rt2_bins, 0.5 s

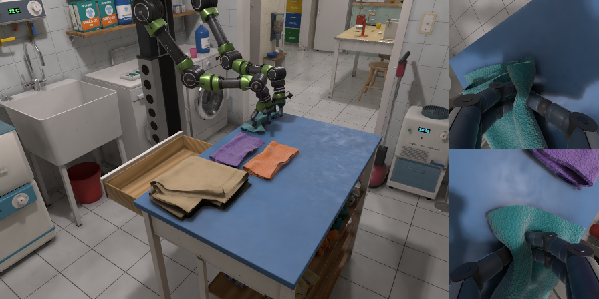R 622 -75 882, -25 -16 -96, -80 -53 29, 5, tips 0 -11 142, 12 10 143, -12 12 144. L 632 95 881, -26 16 -95, 81 -50 -30, 6, tips 0 10 141, 12 -13 145, -12 -13 145. Base. Camera 1364 -1400 1638, -51 70 -51, 82 57 -3

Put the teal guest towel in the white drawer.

0 122 129 153 143 112 127 255 128 128 128 128 128 128 128 128 128 122 127 153 113 108 129 255 128 128 128 128 129 127 128 128 128 128 128 128
